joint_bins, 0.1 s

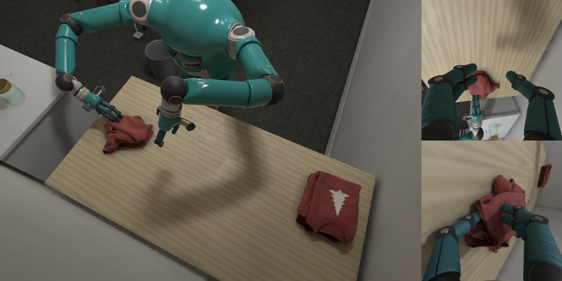R joints 77 78 -50 99 131 -57 -68, 522 -154 36, -1 79 -61, 0 61 79, 35, tips 0 -26 146, 12 25 147, -12 26 147. L joints 127 70 -68 93 -76 92 55, 569 160 215, 17 -18 -97, 99 2 17, 51, tips 0 34 145, 12 -34 146, -12 -34 146. Torso joints 338. Base. Camera 847 457 950, -40 -19 -90, -44 90 1

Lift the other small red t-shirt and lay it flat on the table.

129 127 127 129 126 130 131 70 128 128 128 128 128 128 128 128 128 128 128 128 128 128 128 128 102 128 128 128 128 128 128 128 128 128 128 128 128 128
